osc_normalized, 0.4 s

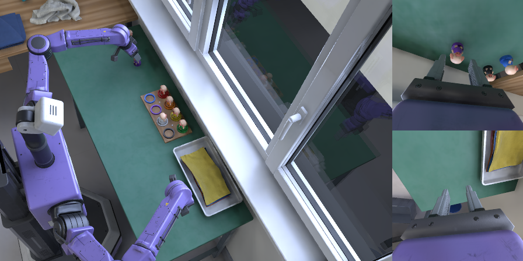R 469 -289 872, 14 2 -99, 99 10 14, 40. L 547 538 825, 34 15 -93, -40 92 0, 55. Base. Camera 167 -734 2410, 28 42 -86, 92 -38 11

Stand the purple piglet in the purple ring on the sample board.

[0.000, 0.000, 0.000, 0.000, 0.000, 0.000, 0.15, 0.059, 0.025, -0.158, 0.013, -0.002, -0.046, -0.18, 0.000, 0.000, 0.000]
